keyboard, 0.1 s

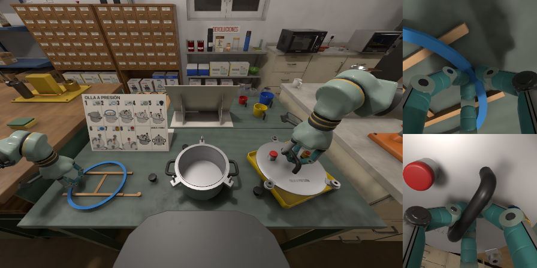R 313 370 278, 0 100 0, 100 0 -1, 0, tips 0 -9 144, 5 0 144, -4 1 144. L -548 548 291, 0 100 0, -100 0 0, 5, tips 0 15 146, 6 -6 144, -5 -6 144. Base. Head 0 42. Camera 570, 0 68 74, 100 0 0

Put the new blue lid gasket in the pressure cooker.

R> z47 L> r6 z4
